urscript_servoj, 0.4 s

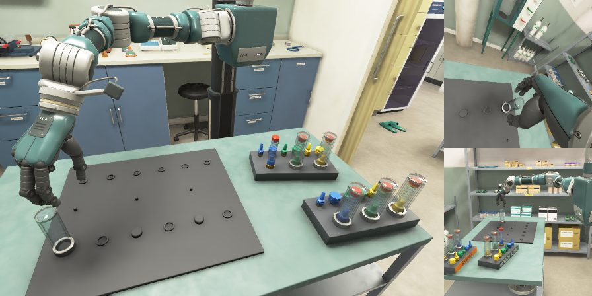R joints 111 78 -117 63 77 -54 34, 537 -665 179, 0 1 -100, 74 -68 0, 53, tips 15 13 125, 24 81 125, 6 81 126, -10 40 66, -21 39 59. Torso joints 731. Base. Camera 952 -562 501, -72 39 -57, 45 89 4
servoj([1.9386, 1.3606, -2.0383, 1.1029, 1.3477, -0.9419, 0.5864])
rq_move(113)
set_thumb([0.015, 0.013, 0.125])
set_index([0.024, 0.081, 0.125])
set_middle([0.006, 0.081, 0.126])
set_ring([-0.010, 0.040, 0.066])
set_little([-0.021, 0.039, 0.059])
set_torso([0.731])
set_base([0.000, 0.000, 0.0000])

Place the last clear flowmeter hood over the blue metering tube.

servoj([1.8520, 1.2798, -2.0998, 0.8457, 1.5526, -0.8173, 0.4205])
set_thumb([0.014, 0.013, 0.124])
set_index([0.024, 0.080, 0.125])
set_middle([0.006, 0.081, 0.125])
set_little([-0.021, 0.039, 0.060])
set_base([0.000, 0.000, -0.0001])
